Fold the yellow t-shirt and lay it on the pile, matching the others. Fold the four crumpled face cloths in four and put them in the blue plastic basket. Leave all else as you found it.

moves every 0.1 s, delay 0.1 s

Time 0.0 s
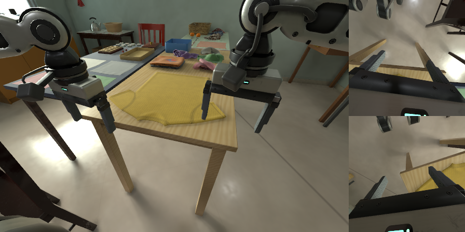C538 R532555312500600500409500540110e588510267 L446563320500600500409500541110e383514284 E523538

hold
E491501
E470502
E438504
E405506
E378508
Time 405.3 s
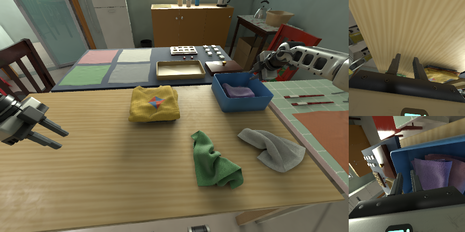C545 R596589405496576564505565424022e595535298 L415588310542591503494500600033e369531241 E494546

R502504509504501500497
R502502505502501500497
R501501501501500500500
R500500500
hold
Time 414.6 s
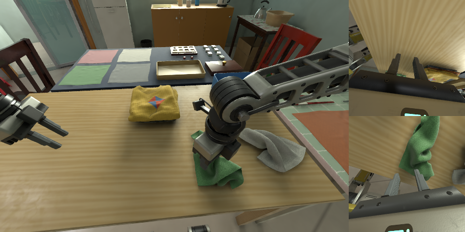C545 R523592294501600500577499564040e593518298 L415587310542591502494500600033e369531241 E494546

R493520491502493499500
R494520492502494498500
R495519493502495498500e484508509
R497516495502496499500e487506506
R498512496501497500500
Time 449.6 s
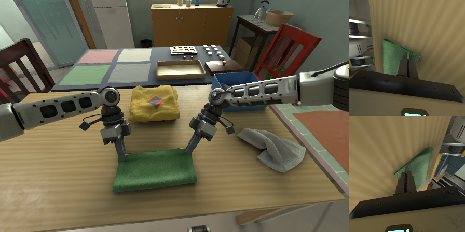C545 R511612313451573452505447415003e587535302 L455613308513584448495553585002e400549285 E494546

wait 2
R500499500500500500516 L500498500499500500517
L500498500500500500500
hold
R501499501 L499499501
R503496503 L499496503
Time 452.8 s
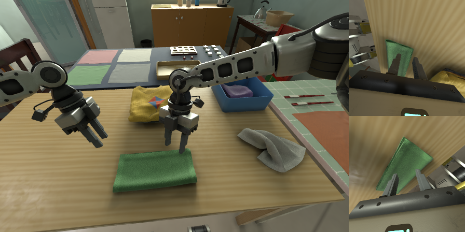C545 R499599310490594466581487442046e568520309 L442592312530593478496524597031e381538268 E494546

R490499494509484500500 L495497499506499497500
R490499494509484500505 L495497499506499497500
R490499494508484501500 L494496499505499497500
R490499495508484501500 L494496500505500498500
R489499495508484501500 L495497500506500498500
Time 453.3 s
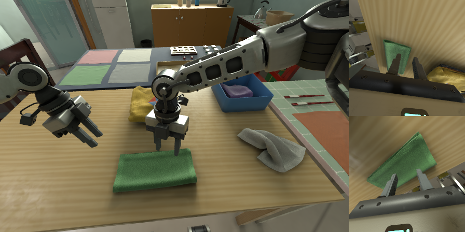C545 R493598307498598480595496468051e560516309 L439590312536593489495514599031e376537261 E494546

R489499494508484501504 L494497499506499497503
R489499493508484501500 L494497499506499497500
R489499494508485501500 L494497500505499497500
R490499495507488501500 L495498500505499498500
R492499495505491501500 L496499500504499498500
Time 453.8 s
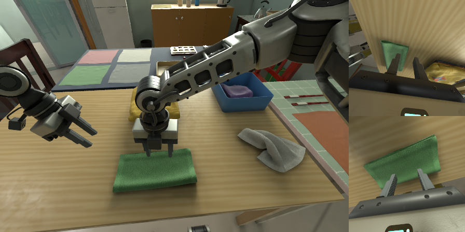C545 R487598304500600495600500497055e552513309 L436588312540591499494504600034e373537253 E494546

R495500497503494500500 L498499499
R498500499501498500500
hold
hold
R500505500
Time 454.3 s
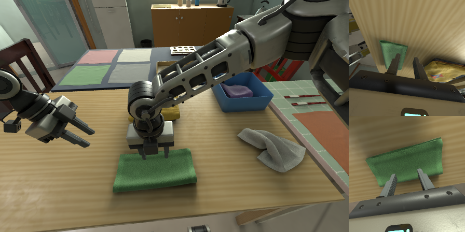C545 R485598302500600500600500506055e549512308 L435588312542591502494500600034e372536250 E494546

R500510499500499500503
R499514498
R499517497500499500500
R499519497500499500500
R498519498500499500500e493509501
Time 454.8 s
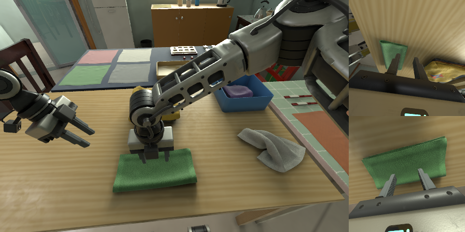C545 R484603301500600500600500508058e548515309 L435588312542591502494500600034e372536250 E494546

R499517499500499500500e492506500
R499514499e494506500
R500512499e498508501
R500511499e498508501
R500510500
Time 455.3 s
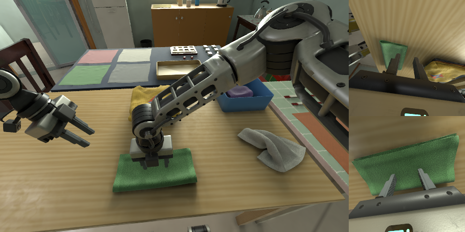C545 R484612301500600500600500509058e545519310 L435587312542591502494500600034e372536250 E494546

R500509500
R500507500
R500504500
R500503500
hold
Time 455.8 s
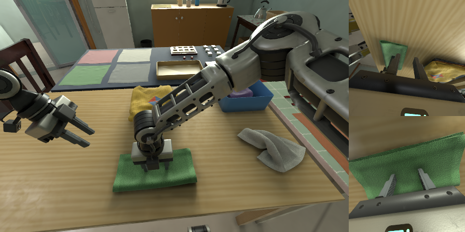C545 R484616301500600500600500509058e544522310 L435587312542591502494500600034e372536251 E494546

hold
R500502500500500500490
R500502500500500500490
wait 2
R501502500500500500492
hold
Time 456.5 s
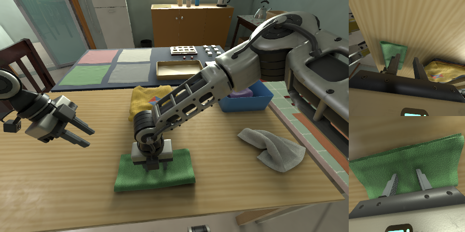C545 R483616301500600500600500509048e543522310 L435587312542591502494500600034e372536251 E494546

hold
hold
R501502500500500500492
hold
hold
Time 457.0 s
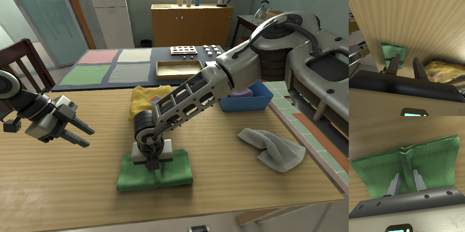C545 R484616301500600500600500509033e544522310 L435587312542591502494500600034e372536251 E494546

R501502500499500499492
hold
R500502500500500500500
hold
R500502500500500500492
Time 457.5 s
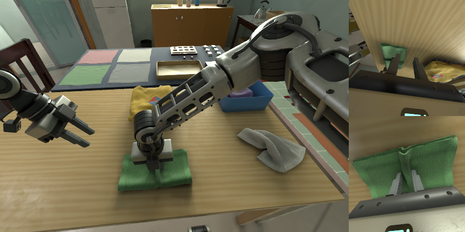C545 R484616301500600500600500510026e544522310 L435587312542591502494500600034e372536250 E494546

hold
R500502500
hold
R500502500500500500491
R500502500500500500491
hold
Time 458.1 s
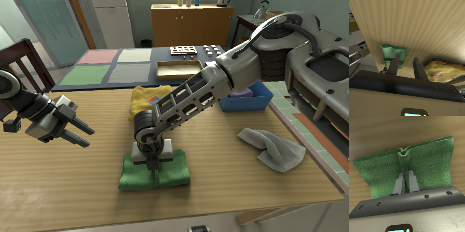C545 R484616301500600500600500510012e544522310 L435587312542591502494500600034e372536251 E494546

hold
R500502500500500500494
R500503500500500500494
hold
hold
R500502500
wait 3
R500498500
R500493500
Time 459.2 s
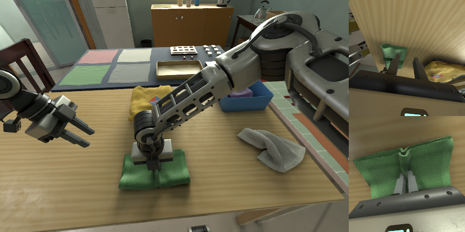C545 R484616301500600500600500510009e544522310 L435587312542591502494500600034e372536251 E494546

R500487500
R500482501
R500479501
R501477501
R501478501
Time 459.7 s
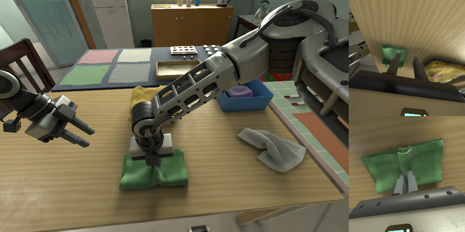C545 R484608301500600500600500510008e546517309 L435587312542591502494500600034e372536250 E494546

R501478501
R502478502
R503477504500498500500
R506477506499497500500
R508475507499496500500
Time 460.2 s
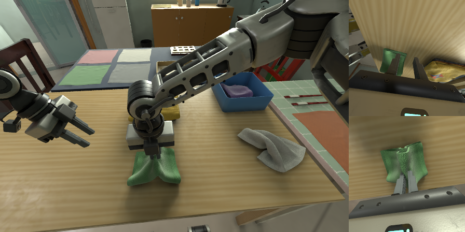C545 R485596302500600500599500511008e550510308 L435587312542591502494500600034e372536250 E494546

R510474509500495500500
R511474510500494500500
R511476511500493500500
R511477511500493499500
R510479511500494499500e512489495
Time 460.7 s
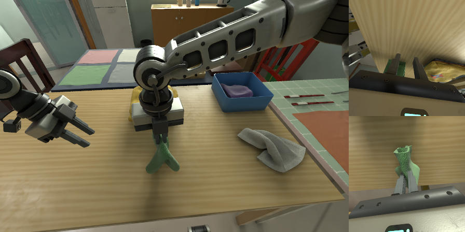C545 R490582307499600500598501521008e559505306 L435587312542591502494500600034e372536250 E494546

R509482510500494500500
R508486508500495500500
R506490505500496500500
R503494503
R501498501
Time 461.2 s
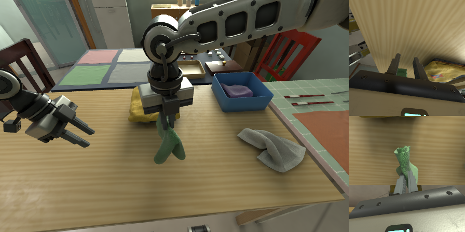C545 R495573311500600500595500530008e565501304 L435587312542591502494500600034e372536250 E494546

hold
hold
hold
hold
hold
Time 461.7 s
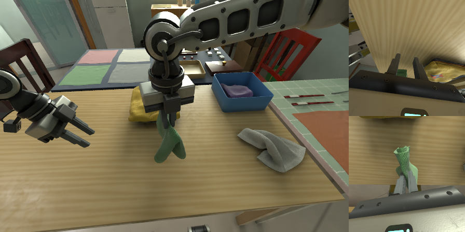C545 R495573312500600500595500530008e565501304 L435587312542591502494500600034e372536250 E494546

hold
hold
hold
hold
hold
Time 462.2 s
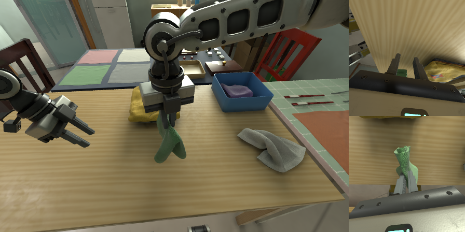C545 R495573312500600500595500530008e565501304 L435587312542591502494500600034e372536250 E494546

hold
hold
hold
hold
hold
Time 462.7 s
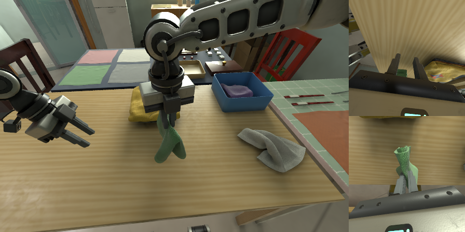C545 R495573312500600500595500530008e565501304 L435587312542591502494500600034e372536250 E494546

hold
hold
hold
hold
hold
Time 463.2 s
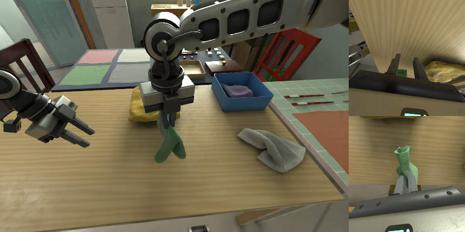C545 R495573312500600500595500530008e565501304 L435587312542591502494500600034e372536250 E494546

hold
hold
R506497504501497500500
R512493509501494500500
R517491513502491500500
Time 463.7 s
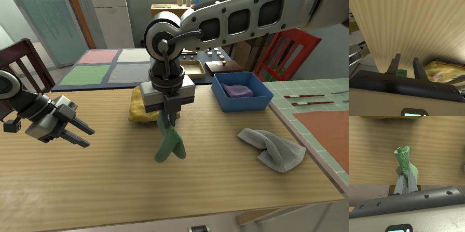C545 R496572312500600500595500532008e566501304 L435587312542591502494500600034e372536250 E494546

R519490516503489499500
R523488518503488499500
R526487521503487499500
R529487523504486499500
R530487524504485499500
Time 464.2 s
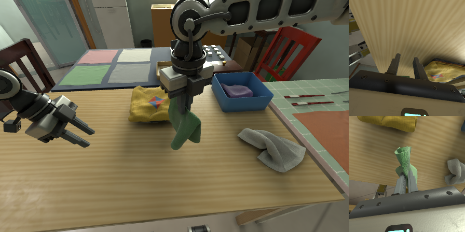C545 R508566321500600505587497550008e577501301 L435587312542591502494500600034e372536250 E494546

R531486526504484499500
R532486528504484499500
R532488528505485498500e520500489
R532489528505485498500
R532490528505485498500
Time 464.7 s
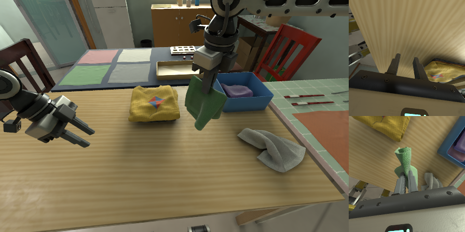C545 R525559335500599513569491572008e589502295 L435587312542591502494500600034e372536250 E494546

R531492528505486498500
R529495527505487498500
R528496527505488498500
R527498527505489498500
R526500527506489497500
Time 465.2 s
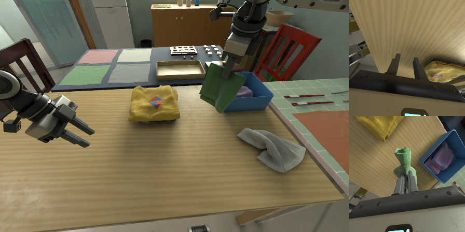C545 R542555350499598521549482585008e597505291 L435587312542591502494500600034e372536250 E494546

R526501528506489497500
R527501529506489496500
R528501531507489496500
R528501531507488496500
R528501531508488496500e502504500
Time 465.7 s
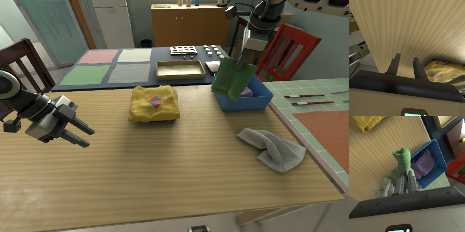C545 R557556366499595532530470591008e600509290 L435587312542591502494500600034e372536250 E494546

R527502532508489496500
R526501532508489496500
R525502531508490496500
R524503529508491496500
R521503527507492496500
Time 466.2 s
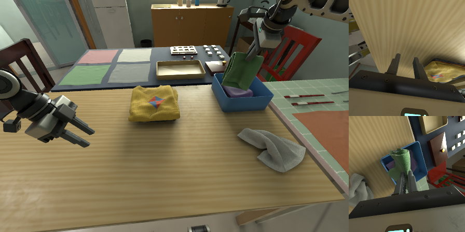C545 R572556383498590544509456590008e600512292 L435587312542591502494500600034e372536250 E494546

R518502526507493497500
R516503524507494498500
R514504521507496498500
R511503519507498499500
R508504517506499500500
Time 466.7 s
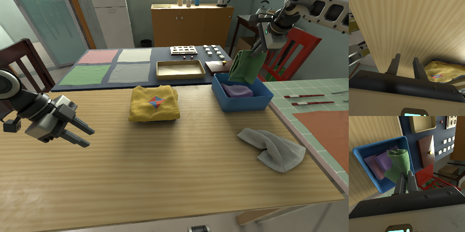C545 R582558396497584554496445584008e597517295 L435587312542591502494500600034e372536250 E494546

R507506515506499500500
R505510513506500500500
R505511512506500500500
R504512511506500500500
R503513511506500501500
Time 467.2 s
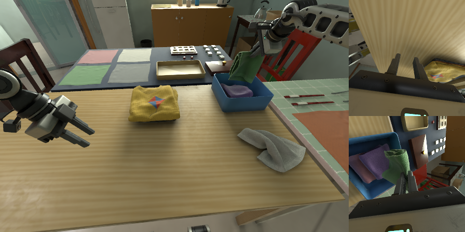C545 R586563404496578563495437577007e595521297 L435587312542591502494500600034e372536250 E494546

R502513510505500501500
R502513509505500500500
R502512509505500500500
R501512509505500500500
R500512508505500501500
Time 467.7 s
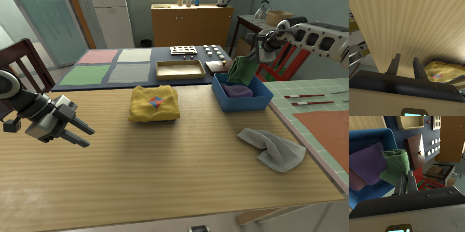C545 R587570409496571570495430571007e593527299 L435587312542591502494500600034e372536250 E494546

R500511508505500501500
R501510506504500500500
R500507504503500500500
R500503502502500500500
hold
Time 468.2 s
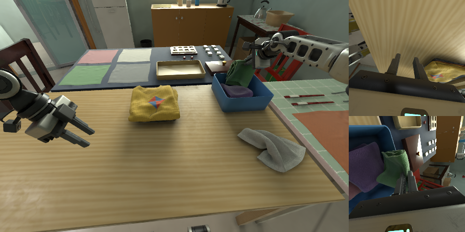C545 R587575413495566575496425566007e592531300 L435587312542591502494500600034e372536250 E494546

hold
hold
hold
hold
hold
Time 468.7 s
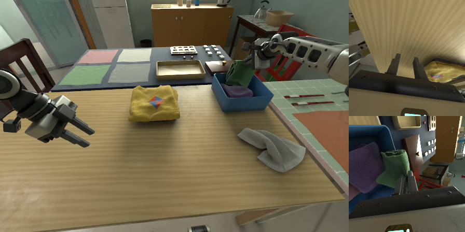C545 R587575413495566575496425566007e592531300 L435587312542591502494500600034e372536250 E494546

R500502499
R500505498500500500500
R500507497499500500500
R501508496498500500500
R501508494
R500507494499500500500
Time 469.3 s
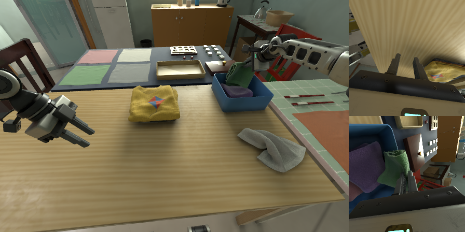C545 R588578412495567574496426567007e593532299 L435587312542591502494500600034e372536250 E494546

R500506493498500500500
R501505492497500500500
R501504491497500500500
R501504490497500499500
R501505489497500499500
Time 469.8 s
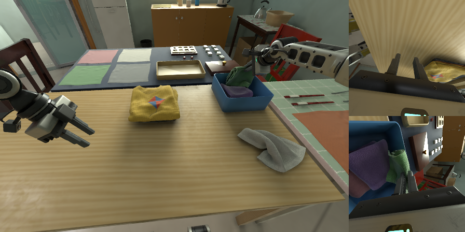C545 R588581407495570571496429570007e596532297 L435587312542591502494500600034e372536250 E494546

R501504489497500500500
R500504489497500500500
R501505489497500500500e507494495
R501506489497500500500
R501506490498500500500
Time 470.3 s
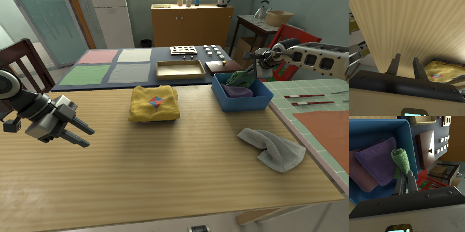C545 R588584401496574567495433574007e600530294 L435587312542591502494500600034e372536250 E494546

R501506490498500500500
R501506490498500500500
R501507490497500500500
R500508490
R500508490498500500500
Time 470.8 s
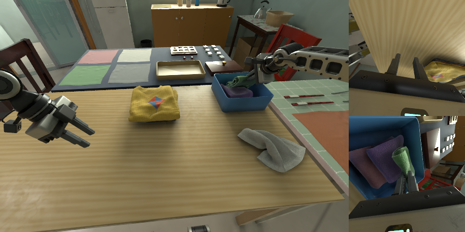C545 R589588396496576564495436576007e603530291 L435588312542591502494500600034e372536250 E494546

R501507490498500500500
R500507491
R501507491498500500500
R501507491
R501507491
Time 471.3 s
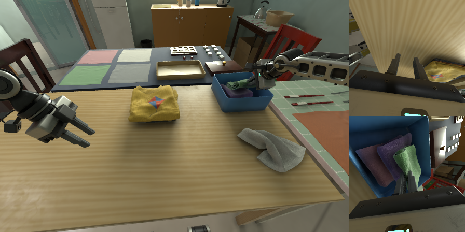C545 R589592391496578562495438578007e606530289 L435588312542591502494500600034e372536250 E494546

R501508491499500500500
R501507491498500500500
R500506492
R500505493
R500504495499500499500
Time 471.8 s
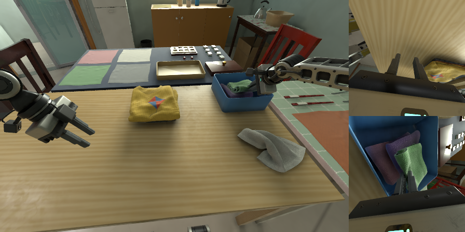C545 R589595386496579561495439579007e608530286 L435588312542591502494500600034e372536250 E494546

R500503497
R500502498
hold
hold
hold
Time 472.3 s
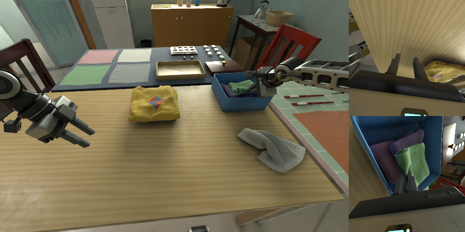C545 R589597384497580560495440580007e609531285 L435588312542591502494500600034e372536250 E494546

hold
R500500499500500500517
R500500498500500500519
R500500498
R500499498
R500495496
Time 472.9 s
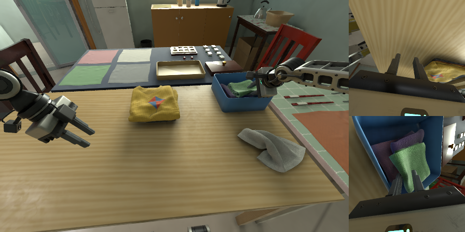C545 R589597384497580560495440580026e610531285 L435588312542591502494500600034e372536250 E494546

R500491493499500500500
R501487490497500500500
R501484489497500500500
R501483490497500500500
R501485491496500500503
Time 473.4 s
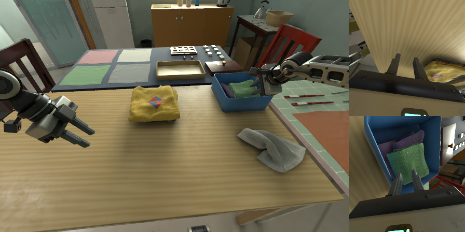C545 R590591380497582558495442581026e612528281 L435588312542591502494500600034e372536250 E494546

R500486494496501501500
R500488497495504501500
R501489499494507502500
R501490500494510504500
R501491500493512505500
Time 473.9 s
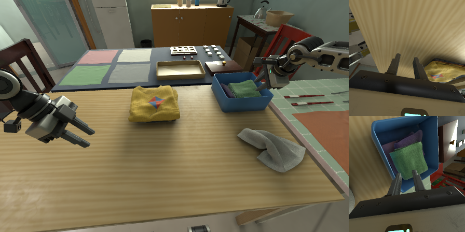C545 R590584377498586551501449586029e612525281 L435588312542591502494500600034e372536250 E494546

R501491500493514506503
R501492500493515506500
R501493500493515506500
R501494500493515506500
R501494500494515506503e491493509
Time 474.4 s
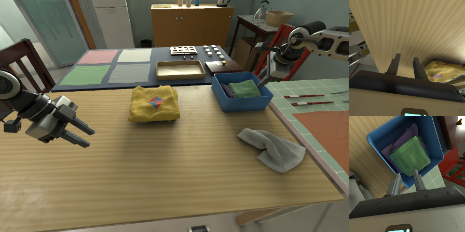C545 R590579377500592539529462588032e609523285 L435588312542591502494500600034e372536250 E494546

R501495500494515506500
R502495500494515506500
R501497500495513505500
R501498500496510503500
hold
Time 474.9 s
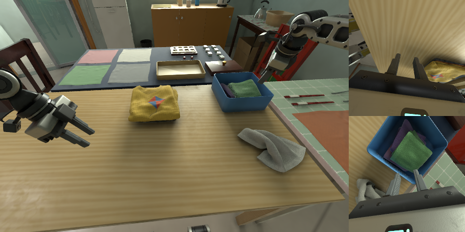C545 R591576377498596529556477580035e604520290 L435587312542591502494500600034e372536250 E494546

hold
R501500500500500500500
hold
R500500499500501500500
R497501495499503501500
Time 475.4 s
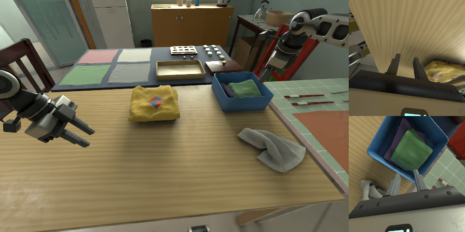C545 R591576377498596527559479578035e603520290 L435587312542591502494500600034e372536250 E494546

R495501490497506501500
R494502485496510502500
R492503482495512502500
R490504480494513503500
R489504478494515503503
